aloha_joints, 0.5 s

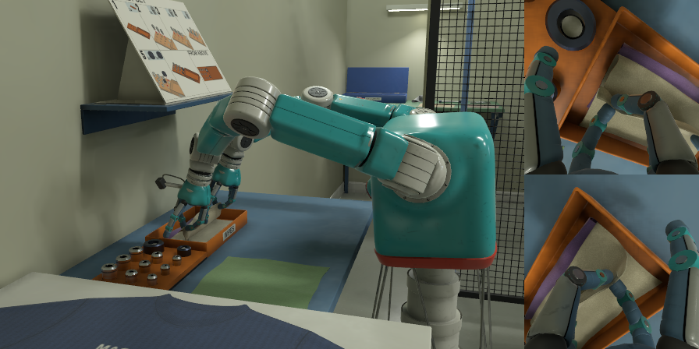R joints 106 28 -97 71 -87 66 70, 600 -55 61, 30 -1 -95, -95 9 -30, 0, tips 0 -7 120, 76 0 122, 0 5 119, -75 0 122. L joints 114 42 -115 83 -75 52 46, 596 154 62, 29 -2 -96, 93 -22 29, 0, tips 0 8 120, 75 0 122, 0 -4 118, -76 0 122. Torso joints 315. Base. Camera -11 1328 488, 32 -92 -22, -95 -32 -1
[1.985, 0.728, -2.001, 1.454, -1.312, 0.907, 0.801, 0.00, 0.000, 0.008, 0.120, 0.075, 0.000, 0.122, 0.000, -0.004, 0.118, -0.076, 0.000, 0.122, 1.843, 0.493, -1.685, 1.237, -1.514, 1.160, 1.229, 0.00, 0.000, -0.007, 0.120, 0.076, 0.000, 0.122, 0.000, 0.005, 0.119, -0.075, 0.000, 0.122, 0.315, 0.000, 0.000, 0.000]

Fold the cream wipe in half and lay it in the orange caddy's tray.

[1.960, 0.719, -1.979, 1.431, -1.260, 0.960, 0.720, 0.00, 0.000, 0.000, 0.115, 0.075, 0.000, 0.122, 0.000, 0.005, 0.112, -0.075, 0.000, 0.121, 1.825, 0.489, -1.668, 1.219, -1.459, 1.194, 1.208, 0.00, 0.000, 0.000, 0.116, 0.076, 0.000, 0.122, 0.000, -0.005, 0.112, -0.075, 0.000, 0.122, 0.315, 0.000, 0.000, 0.001]
